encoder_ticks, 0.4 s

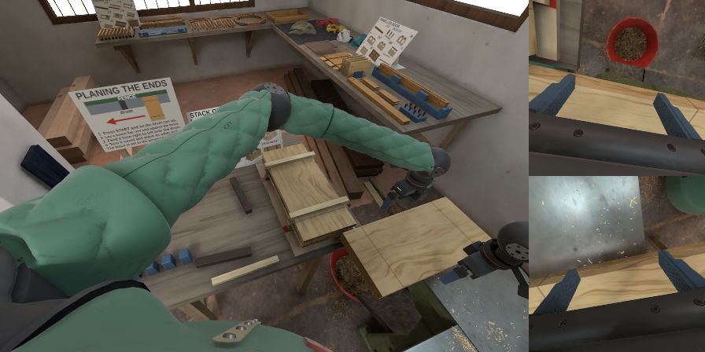R joints 70 86 -101 128 68 -67 13, 485 -475 919, 0 0 -100, -57 82 0, 110. L joints 81 -6 -106 76 85 -73 -61, 694 -327 919, 0 0 -100, 57 -82 0, 110. Torso joints 824. Base. Head 16 49. Camera 138 12 1580, 63 19 -76, 27 -96 -1
2847,3021,895,3506,2818,1287,2190,110,2974,1977,838,2908,3015,1220,1351,110,824,0,0,2048,2229,2603

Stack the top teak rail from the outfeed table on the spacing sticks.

2835,3012,891,3498,2807,1299,2196,110,2963,1974,833,2898,3008,1225,1348,110,824,0,0,2048,2227,2602
